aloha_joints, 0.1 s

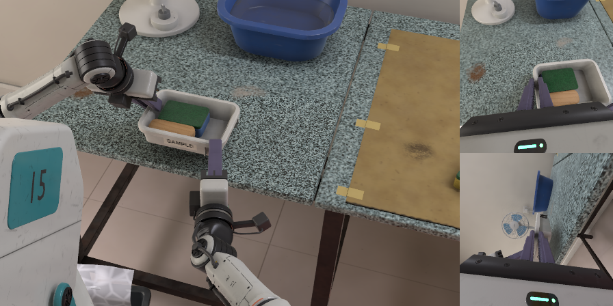R joints 98 -15 -114 79 -26 -34 -136, 486 362 79, 45 89 0, 0 0 -100, 11. L joints 11 80 22 117 64 -104 61, 427 539 83, 47 34 -81, 70 -71 11, 12. Torso joints 39. Camera 79 -492 1004, 33 63 -70, 89 -46 0
[0.198, 1.401, 0.386, 2.034, 1.117, -1.813, 1.056, 0.09, 1.705, -0.254, -1.983, 1.370, -0.449, -0.592, -2.366, 0.08, 0.039]

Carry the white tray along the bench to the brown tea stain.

[0.051, 1.261, 0.622, 2.087, 1.047, -1.906, 0.952, 0.00, 1.684, -0.293, -1.993, 1.387, -0.444, -0.640, -2.383, 0.00, 0.038]
